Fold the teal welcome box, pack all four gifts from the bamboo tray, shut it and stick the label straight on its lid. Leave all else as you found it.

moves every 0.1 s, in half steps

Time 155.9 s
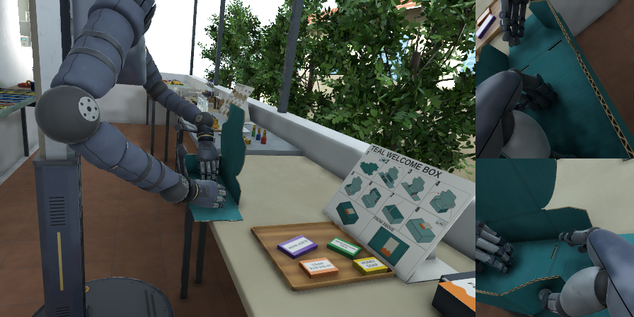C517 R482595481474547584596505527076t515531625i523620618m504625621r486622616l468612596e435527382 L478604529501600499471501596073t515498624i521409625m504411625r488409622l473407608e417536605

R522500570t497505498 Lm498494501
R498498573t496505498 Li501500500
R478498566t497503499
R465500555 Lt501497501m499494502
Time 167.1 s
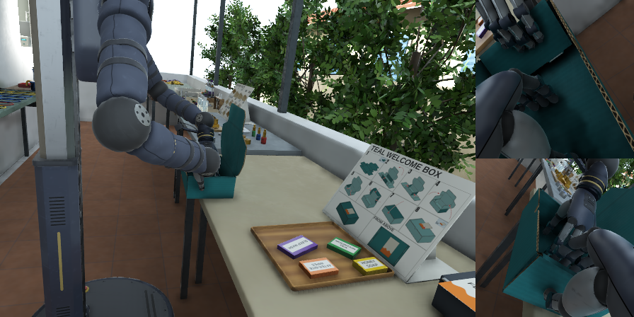C517 R480595492500591541490459591033t511534623i522581626m504584629r487583625l473588609e453529386 L478603530500600499470501596070t515496624i520413626m504410625r488409622l473407608e417536605

hold
hold
R501504502486500496500
R500506504475500493500
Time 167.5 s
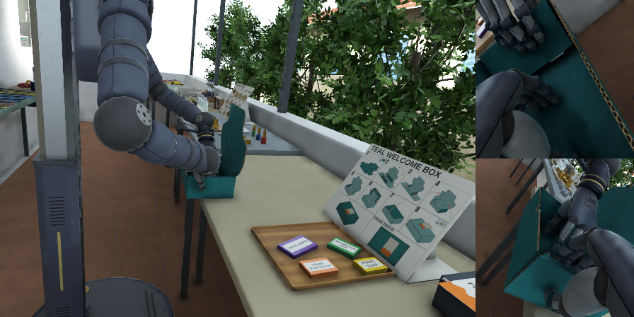C517 R480596492501593538490463592031t510535623i522580626m504583629r487582625l473588609e455529386 L478603530500600499470501596070t515496624i520413626m504410625r488409622l473407608e417536605

R500508504473500493500t506501500i500498500m500498500
R499510505471500494500t509500500i500497499m500497499r500497500
R500510507471500494500t511500501i500496500m500496499
R501510506473502493500t507501500i500496500m500496499
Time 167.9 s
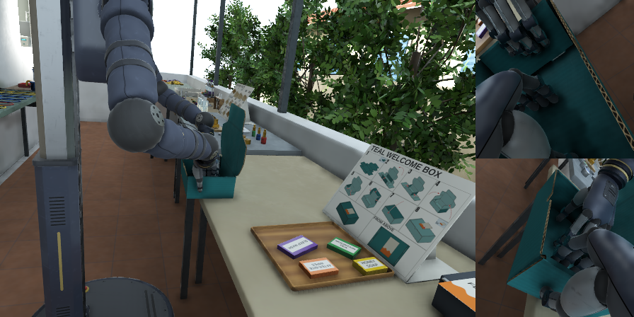C517 R480597492507598518488482598030t518533624i521578626m504580628r487580625l473588609e458530389 L478603530500600499470501596070t515496624i520413626m504410625r488409622l473407608e417536605

R503508501482502497500t501503499m500497499r500499499
R503504501t494504498i500499499r501499499
hold
Rt495503499
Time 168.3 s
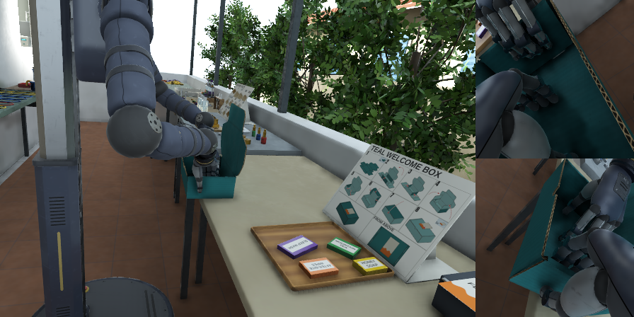C517 R480598492508599511489490599028t516535623i522577625m504578627r488579624l473588609e457533391 L478603530500600499470501596070t515496624i520413626m504410625r488409622l473407608e417536605

Rt500498500i499496500m500495498r500491498l500497500
Rt503511496i499489498m500491497l500489500
Rt504525489i499483496m500488496r500492497l500485500
Rt504529486i500484496r500494498
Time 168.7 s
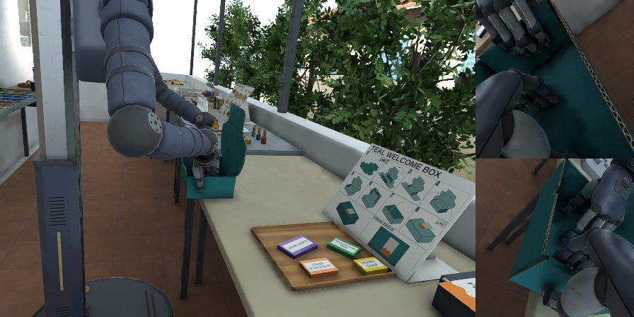C517 R480598492508599510489491599019t516537622i521570624m504572625r488573622l473577610e457533391 L478603530500600499470501596070t515496624i520413626m504410625r488409622l473407608e417536605

R501500502500500500500t504528487r500495499l500494499
R501498502m500493498r500496499
Ri499486497
Rm500492498r500495499l500498500
R501500502
hold
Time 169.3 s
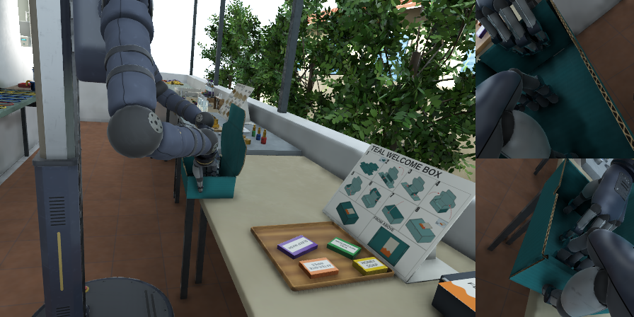C517 R480598492508599510488491599017t516538622i521569625m504572625r487573622l473571609e457533391 L478603530500600499470501596070t515496624i520414626m504410625r488409622l473407608e417536605

hold
L497482502t500502500i501495500m500498500r500498500l500499499
R502498499t505528486m500493498 L497448502t500508501i501492501m500492501r500493501l499494498e505480520
Rt504529485i500483495m500491498l500498500 L502422499499498498500t500513499i500487499m500487500r500488500l499490495
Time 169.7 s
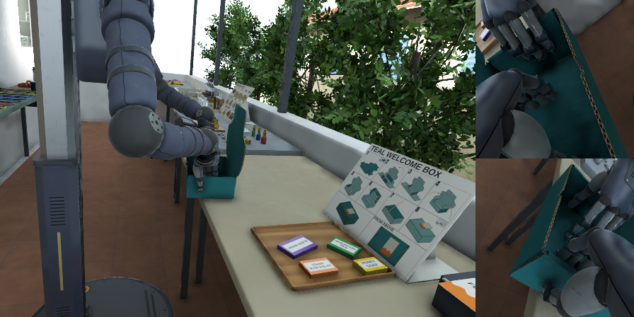C517 R481598492508599510488490599017t517539622i520571625m504572625r487572622l473570609e457533391 L478596530500600500470500595082t515502625i521406626m504404626r487404622l473406607e417534607

R501498497 L501420497497494499500t500513498i500487498m500487500r500488499l500491496
L504434486490480503500i500491498r500492499l500493497
L509454479484468505500l499494497
Rt502528486i500482495l500498500 L512474472480462505500
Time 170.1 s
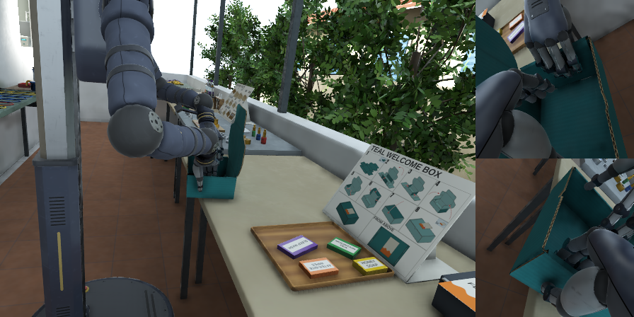C517 R481597492508599511488490599016t518539622i521571625m504571625r487571622l473569609e457533390 L479584526499600491455507589096t515512623i521395624m504394625r487393621l472397603e415533609

L512486472479460503500i500499500
L511492471479460503500e449548460
L508494470480460502500e436562438
R499500498 L508498463480460502500e426576404
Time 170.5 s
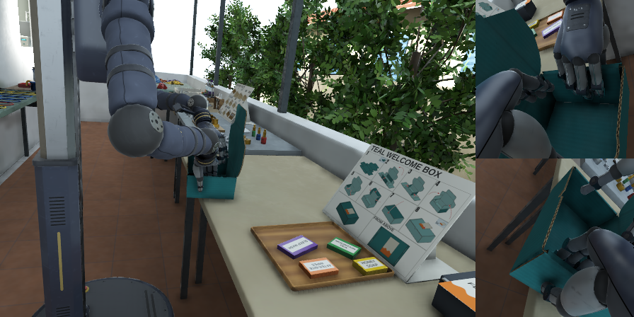C517 R481597492508599510488491599016t518539622i521571625m504571625r487571622l473568609e457533390 L482582519501597476430518569096t515513623i521394624m504394625r487393621l472396602e406542601

L512502456482462501500e424578377
L511510452488470500500e439562376
L510512450494480497500e458542392
L511514447495484496500e471528401
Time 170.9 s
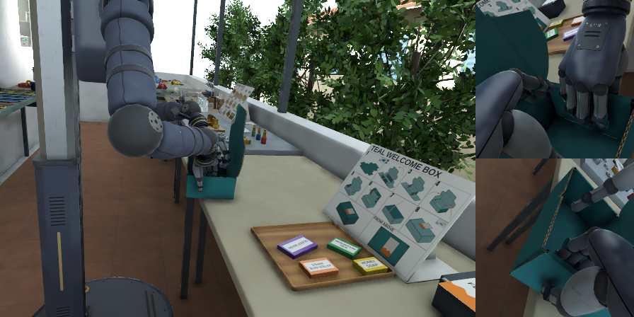C517 R480598491508599510488490599016t518539622i521571625m504571625r487571622l473568609e457533390 L484583509507594468418524552096t515513623i521394624m504394625r487393621l472396602e393555577

L510512450496484498500e475520413
L504506467496490498500e484510445
Rt501527485l500498500
hold
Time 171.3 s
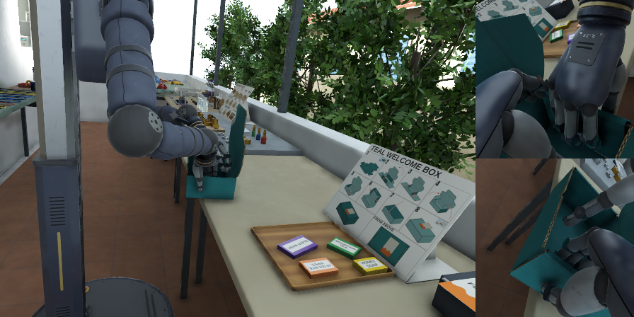C517 R480598491508599511488490599016t518539622i521570625m504571625r487571622l473568609e457533390 L485585503510594467415526547096t515513623i521394624m504394625r487393621l472396602e389558565

hold
hold
hold
hold
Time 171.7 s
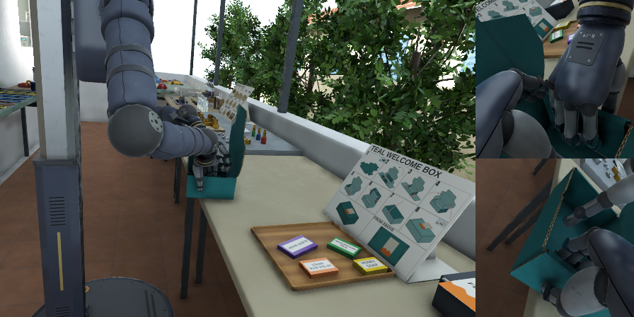C517 R481598492508599511488490599016t518539622i521571625m504571625r487571622l473568609e457533390 L485585503510594467416526547096t515513623i521394624m504394625r487393621l472396602e389558565

Rt500527486i499481494m501492498r500498500l500499500
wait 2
R498504501490500506500t499514494i500490498m500496499r500499500 L502500499
R496510505482500513500t501500500i501500500m499500500r500500499l501500500 L504498500e498502485
R494512506479502515500t500499500i500502500m500502500r500502500l500502500 L505498501e498504476
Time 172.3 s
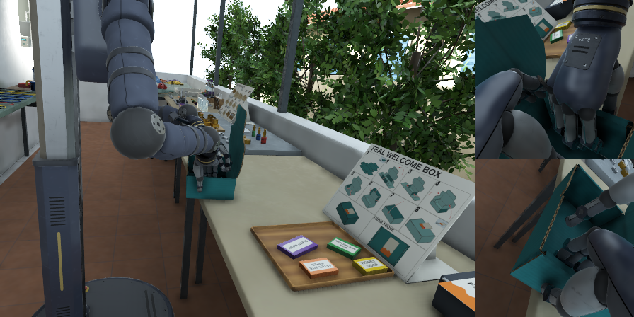C517 R480598492506600506489494599017t517538623i521570625m504571625r487571622l473567609e459534393 L486585503511594467416526547096t515513623i521394624m504394625r487393621l472396602e389558564

R493516504479502515500t500499499i500503500m500503500r500504500l500504500 L505500501e498502480
R495512503485500511500i500502500m500502500 Le500502488
Rm500501500 L501498502
Rt501501500r500499500
